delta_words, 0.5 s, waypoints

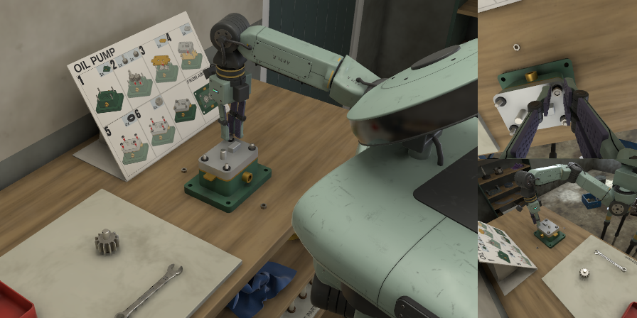R -13 735 1169, 0 100 0, 75 0 66, 19. Base. Camera 848, 1 57 82, 100 -1 0

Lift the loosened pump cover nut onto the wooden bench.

R right 0 tipaway 0 close 19 B500500500
